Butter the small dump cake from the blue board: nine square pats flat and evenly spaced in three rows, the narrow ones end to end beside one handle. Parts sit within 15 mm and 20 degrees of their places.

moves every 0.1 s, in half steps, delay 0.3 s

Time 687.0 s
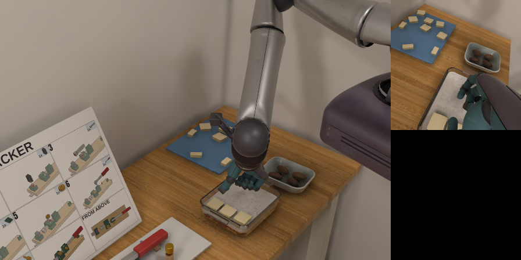C533 R525713516461592502561524575021t516521607i517572608m506543574r490540566l479539560e547605556

R524498638512504491500t500499500
R524498638510502491500
R524500638512502491500
R524502640513504493500e548482522
R523522628513504493500e533508519
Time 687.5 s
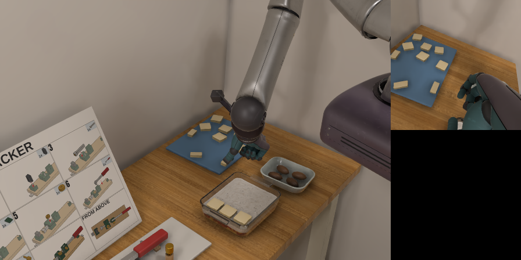C533 R529713546467594511565514575021t516521607i517573608m506543574r490540566l479539560e561596566

R519552609511504493500e516540515
R516570576509502494500e495560507
R510570543507502494500e486564501
R506550515
R503528503
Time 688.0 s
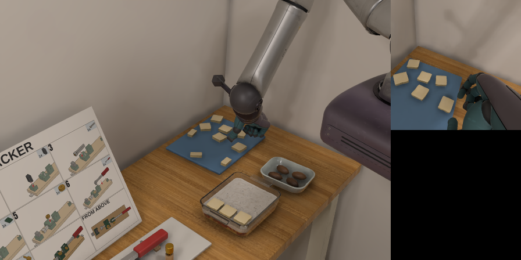C533 R534717574473594519567504574022t516520607i517573608m506543574r490540566l479539560e570595570

R502510500
hold
hold
R502508498500498500500
R501516496500496500500
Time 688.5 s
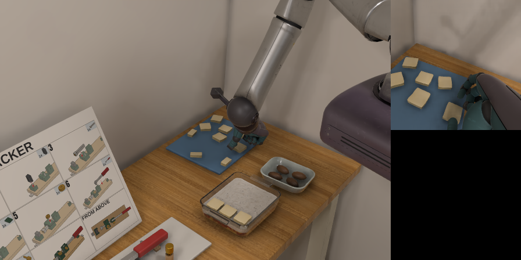C533 R535727580475594522567500574022t516520607i517573608m506543574r490540566l479539560e568604570

R501522496500494500500
R502520498
hold
hold
R502500500
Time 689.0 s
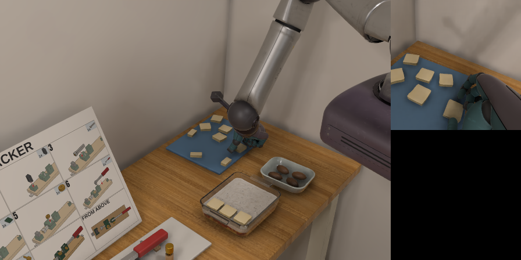C533 R535729579475594522566500575022t516520607i517573608m506543574r490540566l479539560e567605570

Rt501505500i501495500
hold
Ri500495500
Rt500503500i500495500
Rt500498500i500499500
Rt499499499i500498499m500500499r500500498l500500499
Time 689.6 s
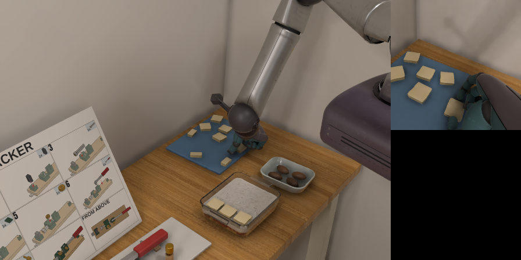C533 R535731579475594522565500576017t517524607i518569608m506543574r490540566l479539560e567607570

Rm500500497r500500497l500500497
Rt500502499i500497499
Rm500500497r500500497l500500498
Rm500500497r500501498l500501498
Rr500501498
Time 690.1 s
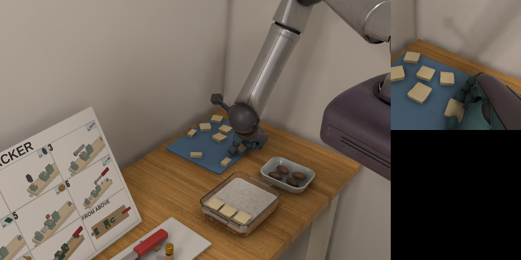C533 R535731579475594522565500576016t516523606i517566607m506543572r490540564l479539558e567607570

hold
hold
R502482498
R501462496
R498430482500498502500
R493410463
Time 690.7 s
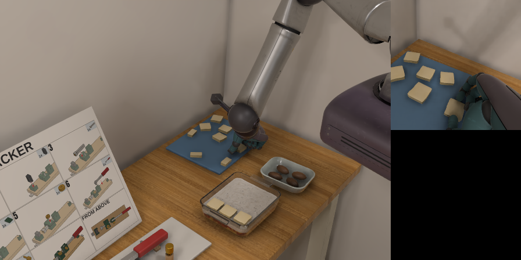C533 R535731579475594522565500576015t517524606i517566608m506543568r490541561l478540555e567607570

R486414429498498502500
R481436400496498501500e478464483
R476464378495498503500
R474484369495498503500
R473496365495498503500
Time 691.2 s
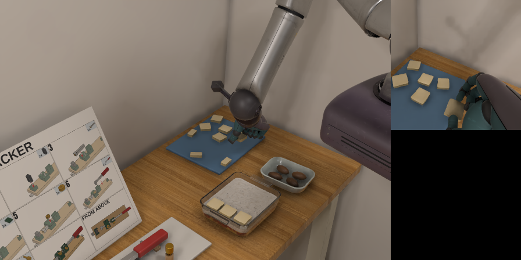C533 R534717574474594521565501576015t517525606i517566608m506543568r490541561l478540555e567595569

R473500363495498503500
R473500363495498503500
R473500365495498503500e433540452
R474506369495498503500e437546451
R479516380495498503500
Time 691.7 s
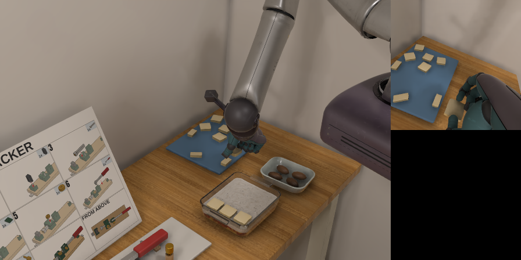C533 R528713547472594517564505577015t517525606i517566608m506543568r490541561l478540555e556597562

R487528415495498503500
R493536452
R498528482
hold
hold
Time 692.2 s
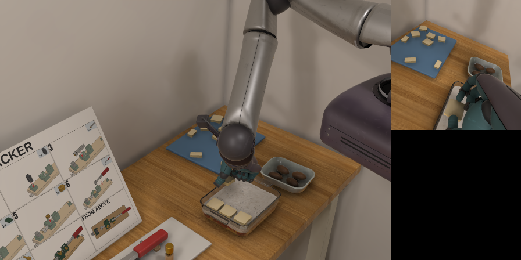C533 R522715520469594514562509578015t517525606i517566608m506543568r490541561l478540555e543607551

hold
hold
R504508499
R504518499
R504522499
R502520502
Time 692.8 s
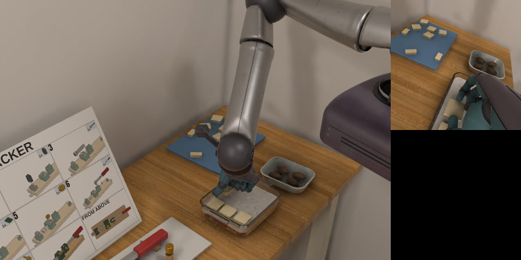C533 R521719518469594513562510578015t517525606i517566608m506543568r490541561l478540555e541610550

R502512502
R502508500t499501500
R502504500t499500500i500499500
Rt500499500i500501500
Rt500496500i500504500
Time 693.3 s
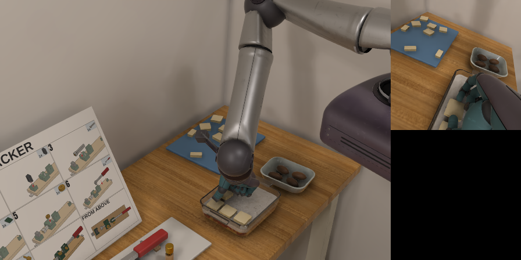C533 R521723518469594513562510578015t517525606i517566608m506543568r490541561l478540555e540613549

R504500499
Rt500498500i499505500m500500502r500500502l500500502
Rm500500504
Rt500501500m500500505r500499503
Rr500500502l500500502
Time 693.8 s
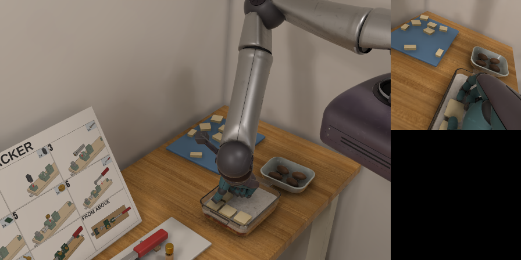C533 R521724518469594512562510578020t517521607i517569608m506543568r490541561l478540555e540614549

R502490500r500500502
R502476500r500500502
R505456513500498500500l501499501
R510438537500496500500
R514440571502492500500
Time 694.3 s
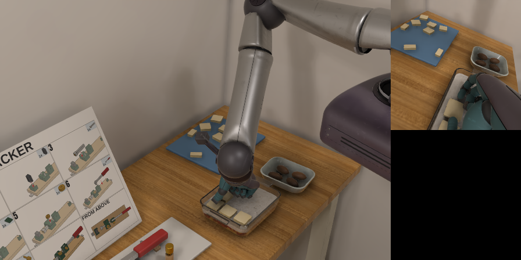C533 R522724518469594512562510578021t517522607i517572608m506543574r490540565l478540558e540614549

R521460600504488499500e560438554
R526482621504484499500
R528494629504482499500
R528498631506482501500t500499500
R530500629506482499500m500500501
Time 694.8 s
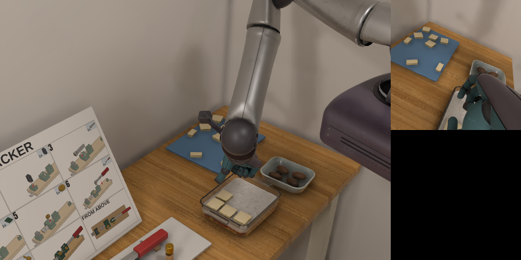C533 R523714527469594512559509580021t517522607i517572608m506543574r490540566l479539559e547602555

R530500631506482499500
R528498631504484499500
R528498631504484499500i500501500e571466531
R528498631504484499500e568472527
R528500631506482499500e565480524
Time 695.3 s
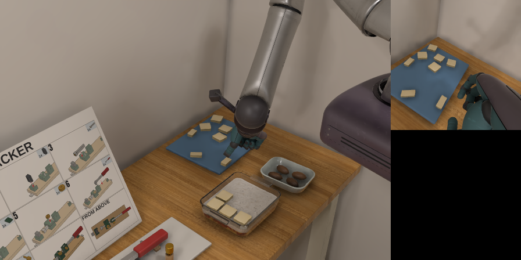C533 R528713555468594511548506588021t517521607i517572608m506543574r490540566l479539559e561592565

R528506629506482499500
R525526617506482499500t500499500
R520552598506484501500
R515570566504486501500
R508566535502490500500
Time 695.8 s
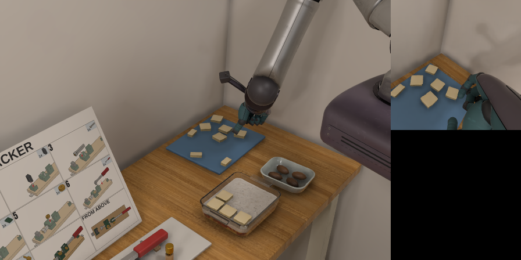C533 R534714583468594510536503593022t517521607i516573608m506543575r490540566l479539559e575587571

R505548513502494500500
hold
hold
hold
hold
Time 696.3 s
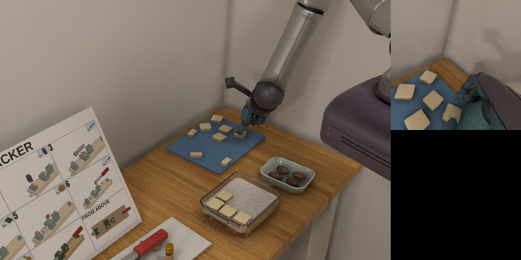C533 R536726597467594509527501596023t517520607i516573608m506543575r490540566l479539559e579596574

R502508498500504500500
R501518496500506500500
R501522496500506500500
R502520498500504500500
R502512500
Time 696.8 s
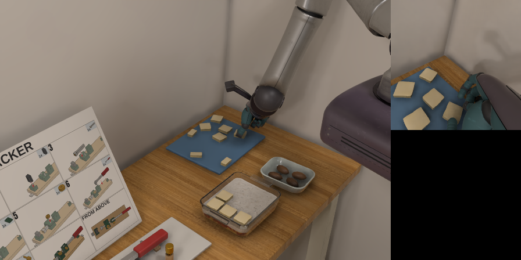C533 R537727597467594509528500596023t517520607i516573608m506543575r490540566l479539559e579598574

R502506500500502500500
hold
Rt500505500i500495500
hold
Ri501495500
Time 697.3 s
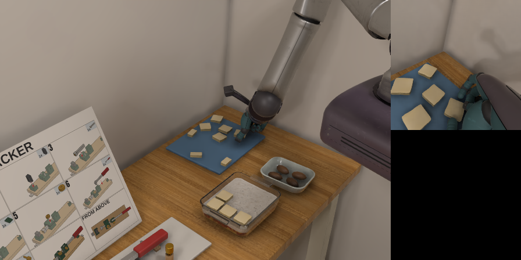C533 R537731597467594510530500595023t517520607i516573608m506543575r490540566l479539559e578602574

Rt500503500i501495500
hold
Rt500499499i500498499m500500499
Rm500500497r500500498l500500498
Rt500502499i500497499r500500497
